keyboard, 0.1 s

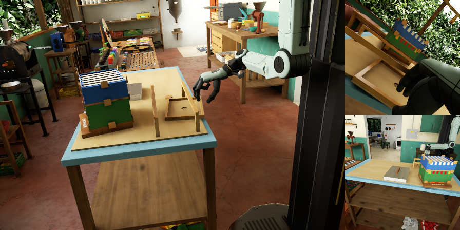R 110 483 1263, -34 94 1, -94 -34 3, 30, tips 20 30 148, 31 79 150, 8 79 150, -14 48 79. Base. Camera 1403, -3 40 91, 100 8 0

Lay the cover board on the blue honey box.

> x2 thumb 0 -2 1 index 0 2 1 middle 0 3 1
